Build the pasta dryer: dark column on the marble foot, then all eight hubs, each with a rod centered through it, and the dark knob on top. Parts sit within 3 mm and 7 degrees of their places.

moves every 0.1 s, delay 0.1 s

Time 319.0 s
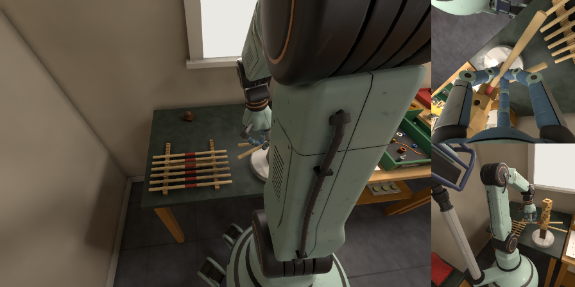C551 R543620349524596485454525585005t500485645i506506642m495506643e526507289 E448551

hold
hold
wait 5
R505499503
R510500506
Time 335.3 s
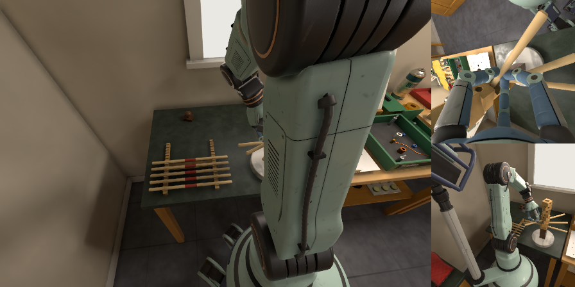C551 R553612348554580476437558552005t500485645i506506642m494506642e525508295 E448551

Rt500498500i509502503m492502503
Rt500495501i512504504m488504504
Rt500494502i513505505m489504504
Rm492503502
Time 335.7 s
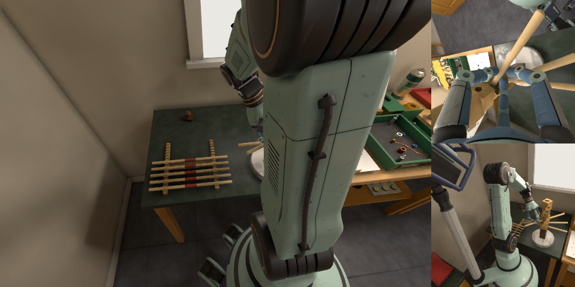C551 R553612348554580476437558552018t500482646i514508645m487509645e525508295 E448551

Rt500498501i503501501m497501501
Rt500500499i499500500
Rt500501499
hold
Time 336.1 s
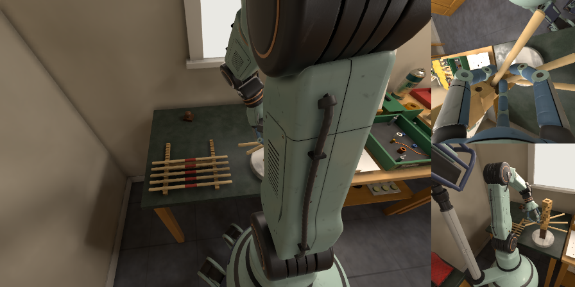C551 R553612348554580476437558552026t500479647i519511647m482511647e525508295 E448551

hold
hold
R496494501
R490488501
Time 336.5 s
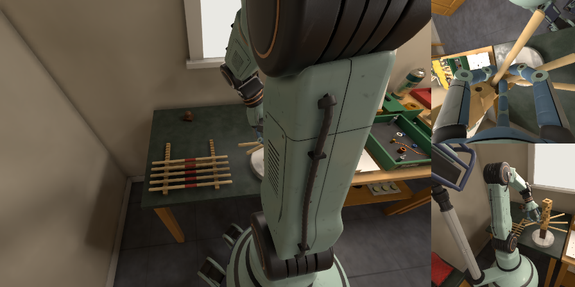C551 R553612348554580476437558552025t500479646i518511647m482511647e525508295 E448551

R482484497
R475482494500501501500
R470486497502503503500
R467495501503507504500
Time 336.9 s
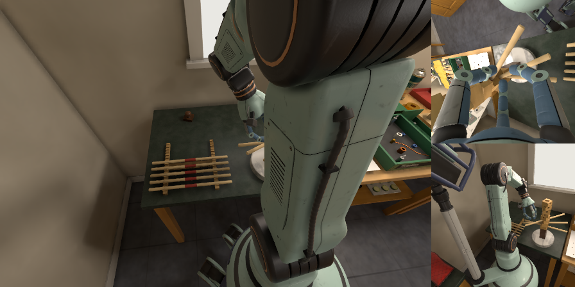C551 R544605347553581477437557553025t500480646i518511647m482510647e525507290 E448551

R463507505504510505500
R461519508505511506500
R459526508506511507500
R458530508507512507500
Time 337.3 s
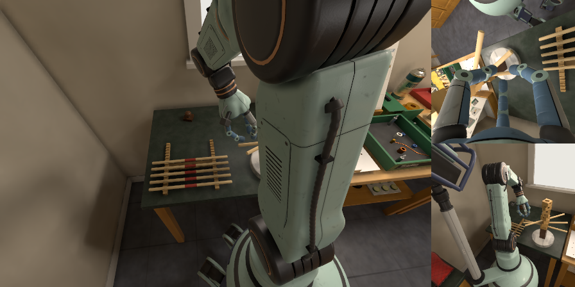C551 R527609349544586476442548566025t500480646i518511647m482510647e523508293 E448551

R458530508508512506500
R458531508508512506500
R458531508508512506500
R458531509509512506500
